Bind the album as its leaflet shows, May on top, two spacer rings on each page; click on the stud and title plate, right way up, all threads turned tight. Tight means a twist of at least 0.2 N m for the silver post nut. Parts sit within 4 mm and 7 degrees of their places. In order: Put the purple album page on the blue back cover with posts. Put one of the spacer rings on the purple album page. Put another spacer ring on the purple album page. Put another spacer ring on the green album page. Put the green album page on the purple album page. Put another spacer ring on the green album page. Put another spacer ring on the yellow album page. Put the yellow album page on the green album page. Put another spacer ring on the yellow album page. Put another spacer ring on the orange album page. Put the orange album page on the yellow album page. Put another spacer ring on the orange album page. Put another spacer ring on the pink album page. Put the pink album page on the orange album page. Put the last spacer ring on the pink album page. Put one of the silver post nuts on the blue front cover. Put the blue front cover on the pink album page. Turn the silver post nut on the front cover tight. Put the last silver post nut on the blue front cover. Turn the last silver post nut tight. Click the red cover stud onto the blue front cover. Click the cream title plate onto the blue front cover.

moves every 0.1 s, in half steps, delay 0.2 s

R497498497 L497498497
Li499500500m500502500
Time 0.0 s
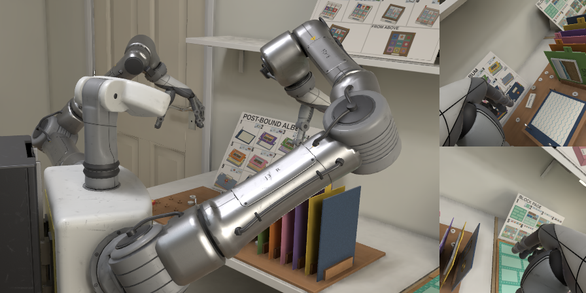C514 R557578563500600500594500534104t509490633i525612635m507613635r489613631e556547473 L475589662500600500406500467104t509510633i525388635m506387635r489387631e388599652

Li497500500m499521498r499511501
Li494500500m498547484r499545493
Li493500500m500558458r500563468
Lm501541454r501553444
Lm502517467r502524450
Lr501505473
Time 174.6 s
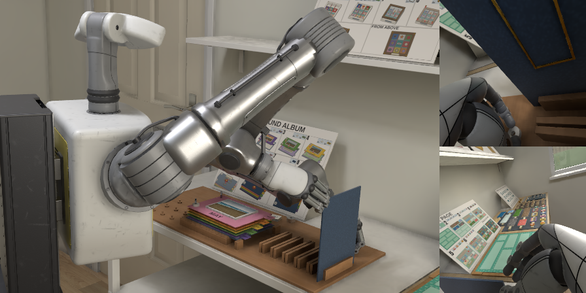C514 R561611578559564549567496426013t516536634i525565635m506565635r488566631e547518532 L590666621501600500402501518005t517464622i519434623m507452571r489455563e488607671

L478454521498500501500t500495499i501505498m500500499r500499498
L458458546496502501500
L442470568496502501500t500495498m500500498r500499498
L433478578494500502500t500494498m500500498
L431480580494502502500
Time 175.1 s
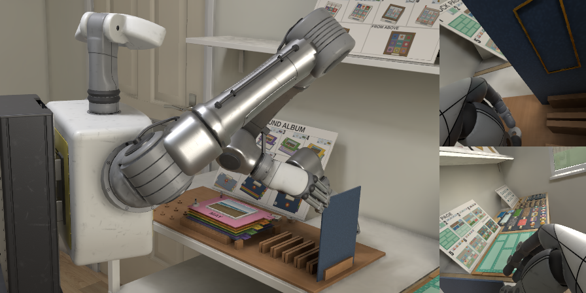C514 R561611578559564549567496426013t516536634i525565635m506565635r488566631e547518532 L583657628500600498402501518005t517464622i519434623m507452570r489454562e480600681

L431480580494502502500e424462549
L430480578493502504500
L426480574493502504500
L423480573494502502500
L421480570494502502500
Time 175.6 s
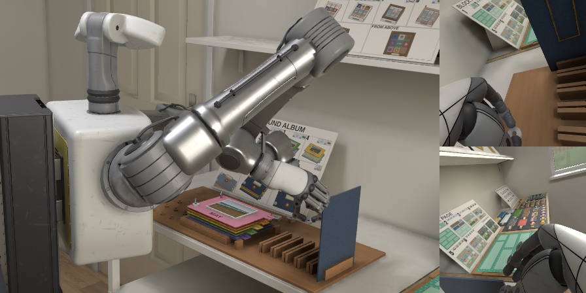C514 R561611578559564549567496426013t516536634i525565635m506565635r488566631e547518532 L565652650499600492402501520004t517463622i519434623m507452568r489454561e457590695

L417480566493500504500
L416480561493500504500
L413480558494502502500
Re503504500 L411480555494502502500e419446506
L408480552494502502500
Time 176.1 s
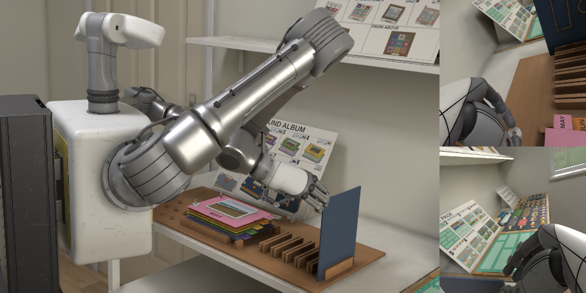C514 R561611578559564549567496426013t516536634i525565635m506565635r488566631e547518532 L543647668498599487402501520004t517463622i519434623m507452568r489454561e432579701

L408480549494502502500
L408482549493502504500t500494498r500500499
L413482546t500494498
L420486542494502502500t500494498
L441498532t500494498
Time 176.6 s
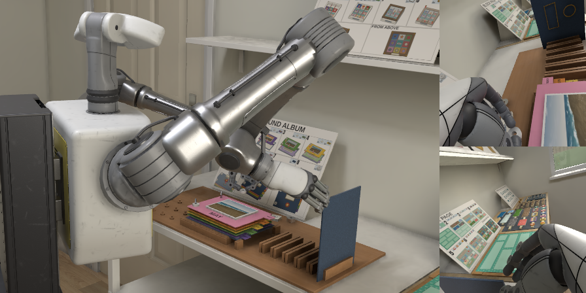C514 R561611578559564549567496426013t516536634i525565635m506565635r488566631e547518532 L518642683496598481402501522004t517463622i519434623m507452568r489454561e410565699

L464508520497500503500t500494498
L484508509t500494498
Lt500494498
Lt500494498
Lt500494498
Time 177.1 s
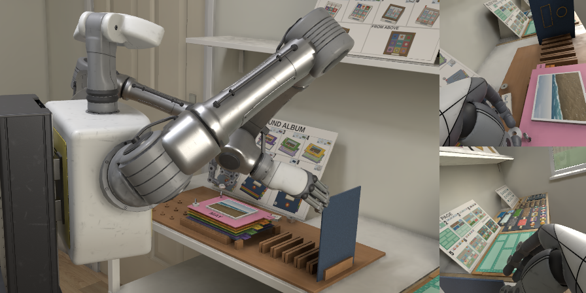C514 R561611578559564549567496426013t516536634i525565635m506565635r488566631e547518532 L507643689495598479402500522004t517463622i519434623m507452568r489454560e404562697

Lt500494498
Lt500494498
Lt500494498
L499496496t500494498
Lt500494498
Lt500494498
Lt500494498
Lt500494498
L499498496t500494498
L498498491t500494498
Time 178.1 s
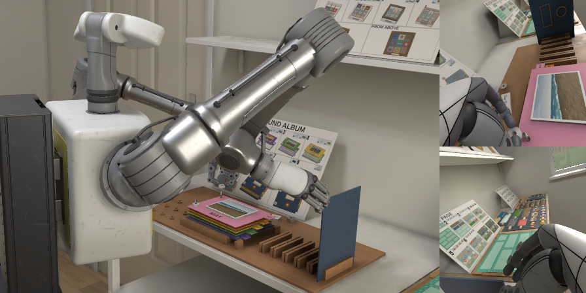C514 R561611578559564549567496426013t516536634i525565635m506565635r488566631e547518532 L507643689495598479403500522004t517463622i519434623m507452568r489454560e404561697

L497500487t500494498
L495500485t500494498
L495498485t500494498
L497500490t500494498
L499504496t500494498
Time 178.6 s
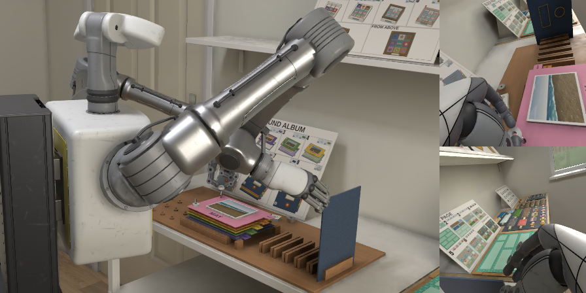C514 R561611578559564549567496426013t516536634i525565635m506565635r488566631e547518532 L506643686495598479403500522004t517463622i519434623m507452568r489454560e404561697

L499506498t500494498
L499504498t500494498
L499504496t500494498
L499504496t500494498
L499506498t500494498
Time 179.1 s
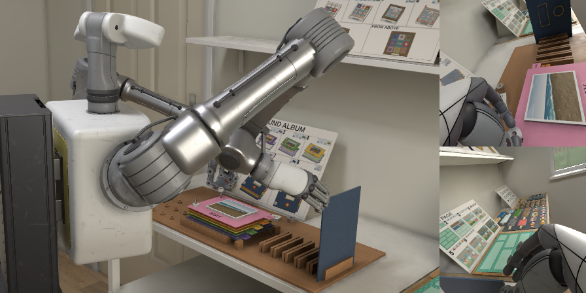C514 R561611578559564549567496426013t516536634i525565635m506565635r488566631e547518532 L506645686495598479403500522004t517463622i519434623m507452568r489454560e404562697

L499508498t500494498
L499510498t500495498
L497510497t500495498
L497510497t500495498
L499508496t500495498
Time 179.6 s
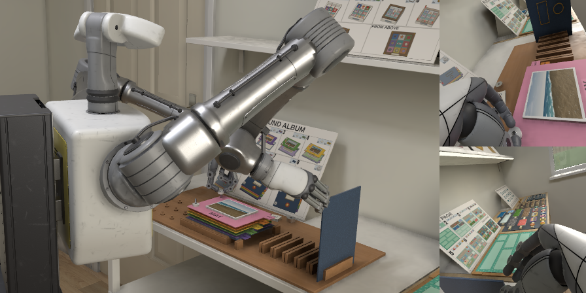C514 R561611578559564549567496426013t516536634i525565635m506565635r488566631e547518532 L506647686495598479403500522004t517463622i519434623m507452568r489454560e404563697

L500508497t500495499i501506498
L499506498t500495499
L499502498t499495499
Lt499495498
Lt499495498
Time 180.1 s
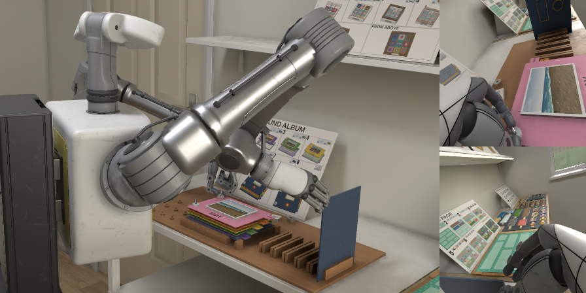C514 R561611578559564549567496426013t516536634i525565635m506565635r488566631e547518532 L506650686495598479403500522004t517463622i519434623m507452568r489454560e405564698

Lt499495498
L497494497t500497499i500503499
L497484497t500499500i500501500
L500470497t500501500i500499500
L500458497
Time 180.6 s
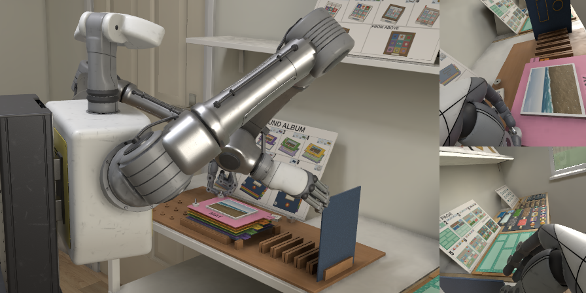C514 R561611578559564549567496426013t516536634i525565635m506565635r488566631e547518532 L506649686495598479403500522004t517463622i519434624m507452568r489454560e404564697

L499456496t500502500i500498500
L500460497t499505500i499496500m500501505r500502504
L499472498i499498500m500502508r500503507
L499486498i499499500m500502508r500502508
Lm500500506r500501506
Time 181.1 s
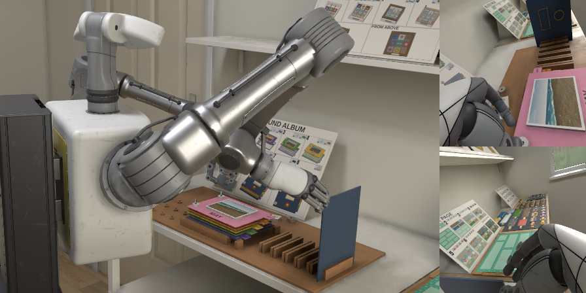C514 R561611578559564549567496426013t516536634i525565635m506565635r488566631e547518532 L506639686495598479402500522009t517467622i518430624m507453573r489456564e402559696

Lm500499504r500500504
hold
Lr500500502 B498503502
Lr500500501 B492512509
B483524518
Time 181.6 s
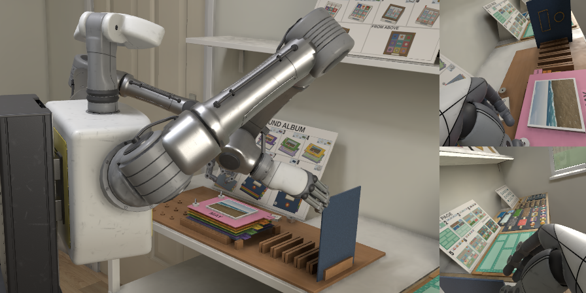C514 R561611578558564550567496426013t516536634i525565635m506565635r488566631e546518533 L505639686495598479402500522011t517468622i518430624m507453579r489457571e401559696

Lm500500501 B475534526
B470540531
B470541532
B473537528
B480528522
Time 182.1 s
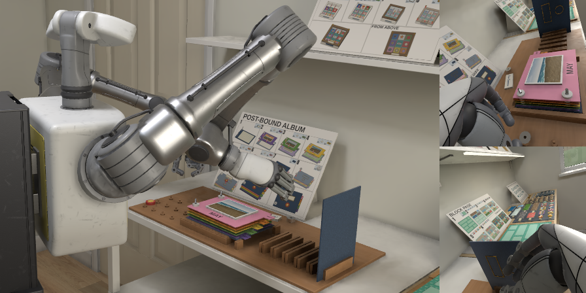C514 R535610602554564555574496433013t516536634i525565635m506565635r488566631e527518555 L470639704498598478401500512011t517468622i518430624m507453580r489457571e367559703

B489516512
hold
hold
hold
L494498500
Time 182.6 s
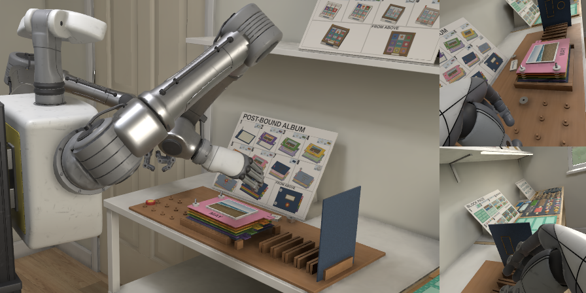C514 R526611611551564557577496436013t516536634i525565635m506565635r488566631e518518563 L456639710498598478400500508011t517468622i518430624m507453580r489457571e352560706

hold
hold
hold
hold
hold
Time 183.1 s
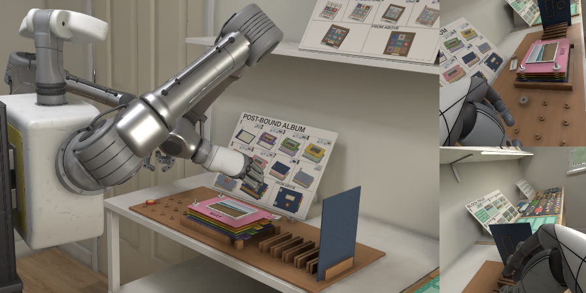C514 R525611611551564557577496436013t516536634i525565635m506565635r488566631e518518563 L456639710498598478400500508011t517468622i518430624m507453580r489457571e352559705

hold
R508496482500502500500 L519500494502498499500t500503500i500497500
R524496464500504500500 L545502491503496500500t499507500i499493500
R543496445500506500500 L571506484504494502500
R552494432500508500500 L589508482506492500500
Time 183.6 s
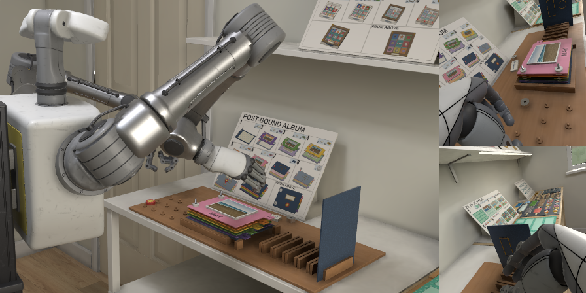C514 R528610607552564556576496435013t516536634i525565635m506565635r488566631e520517560 L461639709498598479400500507015t516471622i518427624m507453580r489457571e355562707

R556492424500508500500e524488424 L598508479506492498500
R556490424500508500500e521488419 L601508480506492498500
R560492425500510500500e521494417 L599510481507490499500
R565496431500510500500e518500416 L601510480509490498500
R568502444500508500500 L602510478509490498500
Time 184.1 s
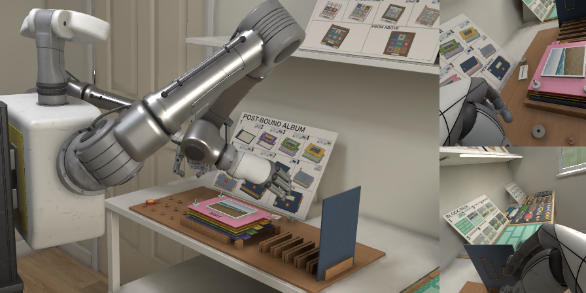C514 R544609588556565552571496429013t516536634i525565635m506565635r488566631e526514537 L487642705499599483400499499021t515475622i517423624m507453580r489457571e375575713

R569506457499508498500 L601510474507490499500
R556506473 L600510470507490499500
R538504486502504499500 L599512468507490499500
R519502492 L596512465509490498500
L595512461509490498500e603530475
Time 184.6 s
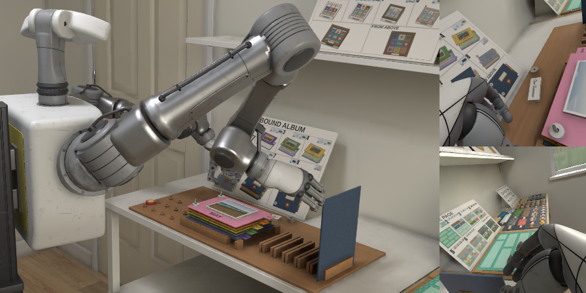C514 R560611578559564549567496426013t516536634i525565635m506565635r488566631e530517522 L515646698500599488400499490021t515475622i517423624m507453580r489457571e401587713

L594512456507490499500
L594510454509490498500
L592512451510488499500
L589512450508488501500
L586510453507490499500
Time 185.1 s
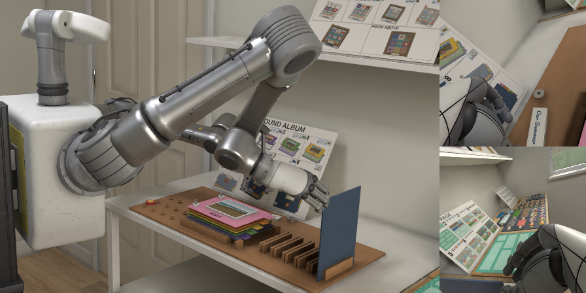C514 R561611578559564549566496425013t516536634i525565635m506565635r488566631e530517522 L541649687500600495402499480021t515475622i517423624m507453580r489457571e429594704

L577510455507492499500
L558508466507494499500
L539504478504494499500e545502464
L519500489
hold
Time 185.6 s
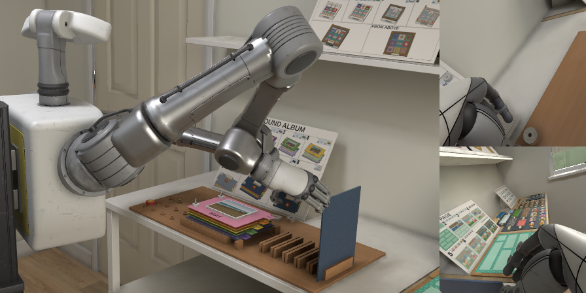C514 R561611578559564549566496425013t516536634i525565635m506565635r488566631e530517522 L560652677499600499404499473021t515475622i517423624m507453580r489457571e448597691

hold
hold
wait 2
R496498501 L497498500
L496498501
hold
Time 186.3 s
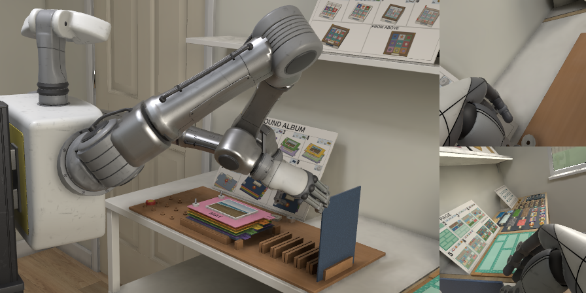C514 R561611578559564549566496425013t516536634i525565635m506565635r488566631e530517522 L561652677500600500404500473021t515475622i517423624m507453580r489457571e449597690

hold
hold
R505506506 L497518500502500499500
R513516512 L497536500
R520522517 L499546498
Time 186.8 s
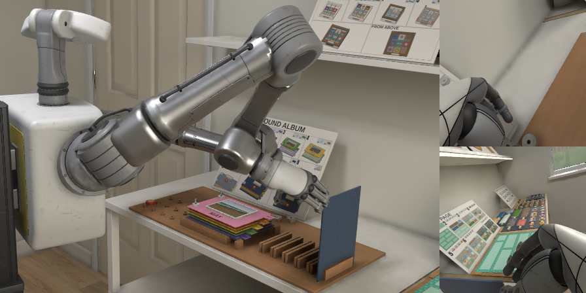C514 R561611578559564549566496425013t516536634i525565635m506565635r488566631e530517523 L560654677500600500404500473021t515475622i517423624m507453580r489457571e448598690

R520522517 L500542500
R517518514e507514520 L497536500
R512514511500498500500 L496526498
R505506506 L497514500
hold
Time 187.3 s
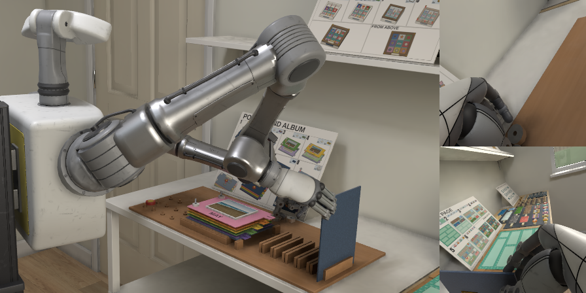C514 R567617583559564549567496426013t516536634i525565635m506565635r488566631e533522528 L561665677500600500404500473021t515475622i517423624m507453580r489457571e448604688

hold
hold
Rt500502500i500497500m500497500r501496500 Lt501496500i501504500
Rt501504500i500496500m500495500r501495500 Lt501495500i501505500
Ri500496500r500495500 Lt501495500i501505500
Rt501504500i500495500m500495500r500495500 Lt501495500i500505500
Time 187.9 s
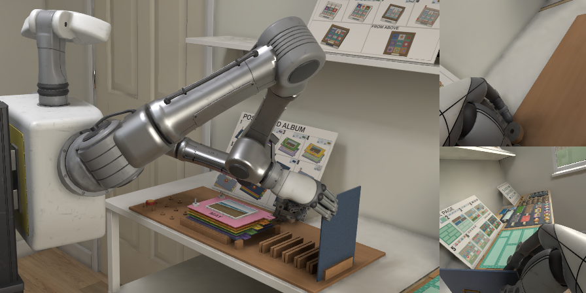C514 R567617583558564550567496426009t516538634i525563635m506563635r489563631e533522528 L561665677500600500404500473017t516472622i518427624m507453580r489457571e448605688

Rt500503500i500496500m500495500r500495500 Lt501495500i500505500
Rt500503500i500495500m500495500r500495500 Lt501495500i501505500
Rt500506498i499497499m500498499r500496500 Lt500498499i500502499
Rt502522491i498489495m500495497r500496498 Lt500496498i501505497m500500497r500500498
Rt505536481i496483490m500491494r500494497 Lt500494498i501506497r500500497
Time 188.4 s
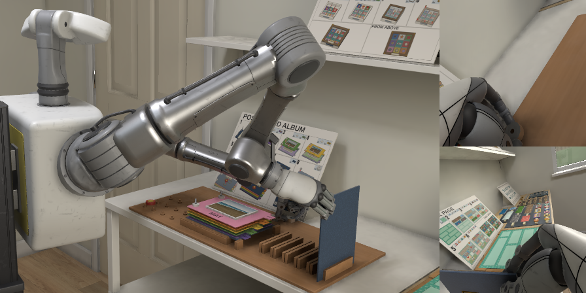C514 R567617583559564550567496426001t517540635i525557636m506557636r489557632e533522528 L561665677500600500404500473011t517468623i518430625m507453580r489457571e448605688

Rt505539479i496480490m499489494r500493497 Lt500494498i501507497m500500496r500500497
Rt505538479i495480490m499489494r500494497 Li501506498m500500497r500500497
Rt505537480 Lt500494499m500500497r500500497
Rt505537480r501493497 Lt500494499m500500497r500500497
Rt505537480r501494497
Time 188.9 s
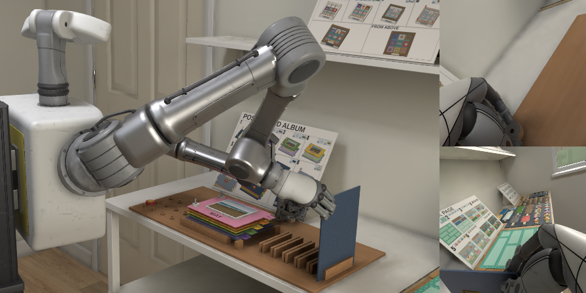C514 R567617583558564549567496426000t517543633i525557635m506557635r488556631e533522528 L561665677500600500404500473010t517468622i518431623m507453575r489456567e448605688

Rt504537480 Lm500500497r500499497
R497486500500502500500t504537480 L497494500
R497466500499504498500t504537480 L496486498m500500497r500499497
R488444508499506498500t504537480 L490472501500502500500
R473430521503510500500t504537479 L482456507m500499497r500499498e493472516
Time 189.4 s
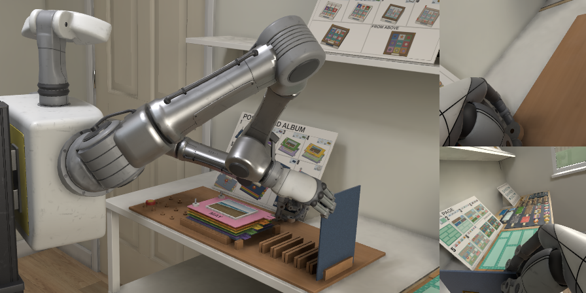C514 R567614583559564548566495425000t517543633i525557635m506557635r489557631e532520527 L561664677500600500404500473010t517468622i518431623m507453571r489455563e448604688

R457438536511508507500t504537480 L462450517500506500500e470468533
R445458552521502516500t504537479i495479489r500496498 L435456532500510500500e442470549
R438474560528496521500t504537480 L416464540500512500500
R437478559531494521500t504537480 L410464540498514501500
R436480557531494521500t504537479i494479489e496496501 L405468536498514501500
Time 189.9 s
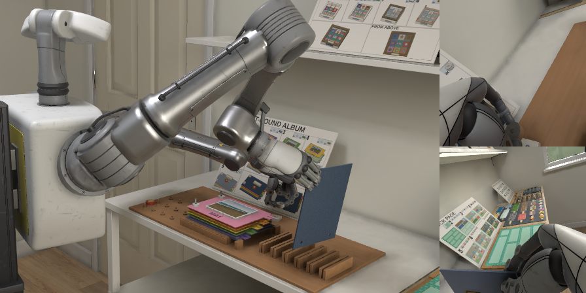C514 R556601594555563554563512423000t517543633i526557635m506557635r489556631e527513527 L548653683501600501402501479010t517468622i518431623m507452568r489454561e435597699

R437480559529494522500t504537479 L404468532498514501500
R436478560529494522500t504537479 L403470528497514503500
R436480557529494522500t504537480r500497499 L400472522497514503500
R436482557531494521500t504537480e503506510 L400472515498512501500
R437480559532494522500t504537480e503506513 L398472510498512501500e408454518
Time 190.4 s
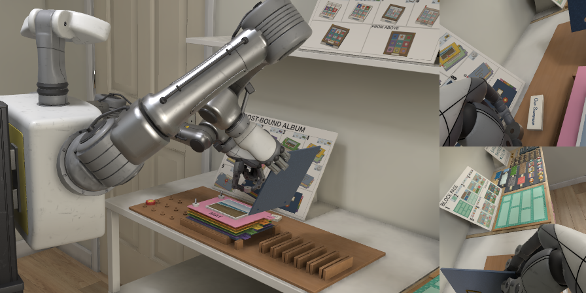C514 R538596611541555573560544433000t517543633i525557635m506557635r489556630e526512528 L522645692501600501400501492010t517468622i518431623m507452568r489454561e409588711

R439482558531494524500t504537480e505508515 L399472508500512503500
R440486553529492522500t504537480 L398474503500512503500
R447500548531492521500t504537480 L399476502497510503500
R457518536532494522500t504537480 L408476503497510503500
R471542525532494522500t504537480 L423480500498508501500
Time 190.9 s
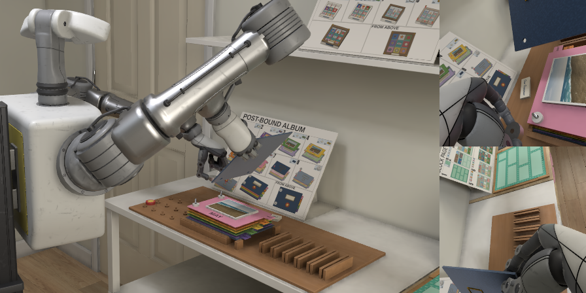C514 R522592628527539588552571452000t517543633i525557635m506557635r489556631e527514533 L494638695501600501400501503010t517468622i518431623m507452568r489454561e382576714

R485566510531494521500t504537480e544566502 L443484498498506501500
R494584502529492522500t504537480e549584495 L465490499500504503500
R497592497531492524500t504537480e554602486
R499594496531494524500t504537480e554620480
R496594495529494522500t504537480e550632473 L500500497498500501500
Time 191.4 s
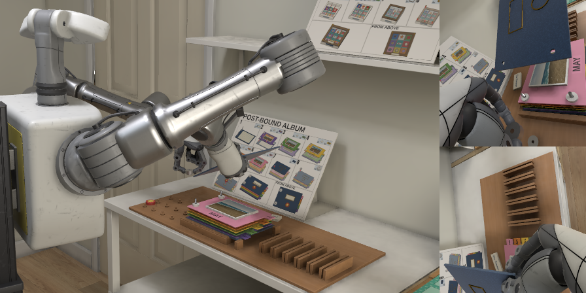C514 R517609633517517597537590478000t517543633i525557635m506557635r489556631e538533533 L481635695501600500400501508010t517468622i518431623m507452568r489454561e369569712

R496592495530494519500t504537479e541636468
R496586495528496521500t504537479e530638461
R496572495523496517500t503537479e519628458 L497496497
R498554494518496511500t503537479e511606457
R498534494512498508500t503537479e503578463 Le506502500
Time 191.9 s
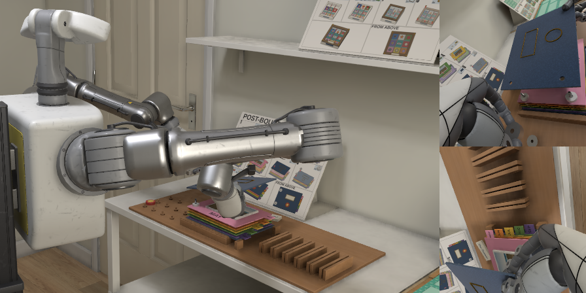C514 R516631633511495599520598502000t517543633i525557635m506557635r489556631e548568524 L481635695500600500400500508010t517468622i518431623m507452568r489454561e369569712

Rt503537479
Rt503537479
Rt503537479
Rt503537479m500490495
R500500497t503538479
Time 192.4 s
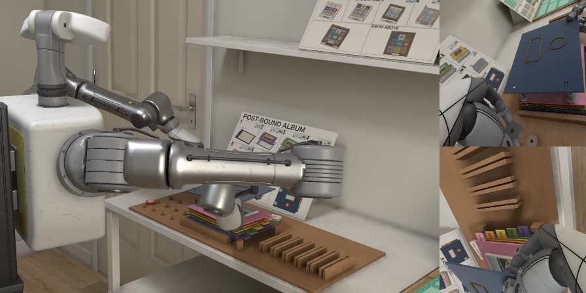C514 R516635633511491599516598507000t517543633i525557635m506557635r489556631e548577520 L481635695500600500400500508010t517468622i518431623m507452568r489454561e369568712

Rt503538479
R502500496t503538479 L502498496
Rt503538479
Rt503538479
R499498496t503538479
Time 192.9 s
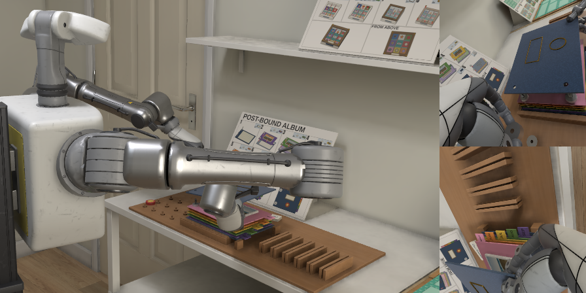C514 R517636633511491599516598507000t517543633i525557635m507557635r489556631e548578520 L481635695500600500400500508010t517468622i518431623m507452568r489454561e370569712

R499498496503500500500t503538479
Rt503538479
R499508498501500502500t503538479e499518496
R499518498501500504500t503538479e498528494
R499520496501500507500t503538479e498528488
R499518496501500507500t503538479e498526488 L499498496
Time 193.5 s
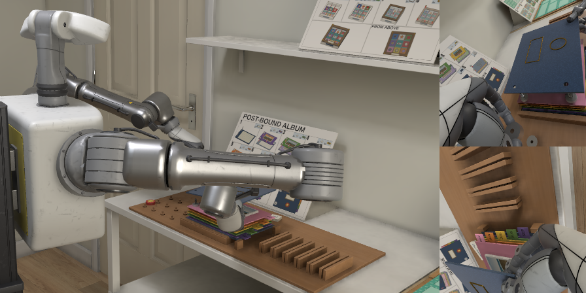C514 R517637633511491599515599508000t517543633i525557635m507557635r489556631e548581518 L481635695500600500400500508010t517468622i518431623m507452568r489454561e370568712

R500510497t503538479e498518494
Rt503538479
Rt503538479
Rt503538479
Rt503538479
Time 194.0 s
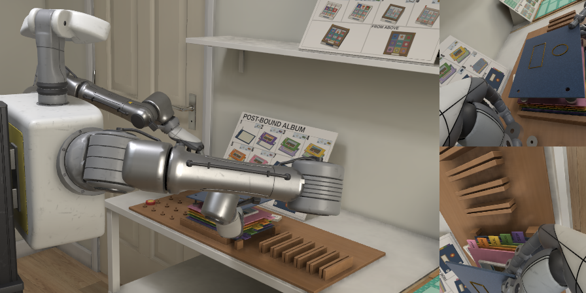C514 R517641633511491599511599508000t517543633i525557635m507557635r489556631e548585517 L481635695500600500400500508010t517468622i518431623m507452568r489454561e370568712

Rt503538479
R497496497t503538479
Rt503538479
Rt503538479
Rt503538479
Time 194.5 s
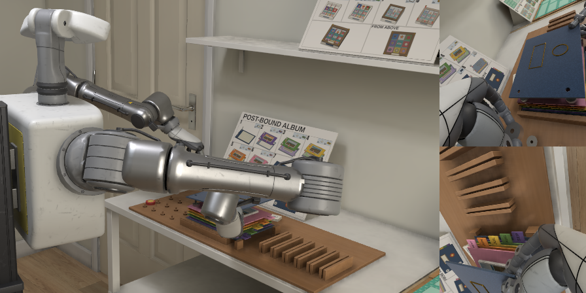C514 R517641632511491599511599508000t517543633i525557635m507557635r489556631e548584517 L481635695500600500400500508010t517468622i518431623m507452568r489454561e370568712

Rt503538479
Rt503538479
R500500497t503538479
R502506499503502500500t503538479e498522494
R502510499t503538479e496530493
R502510499t503538479e498522494
R502506499t503538479i496480490e499512496
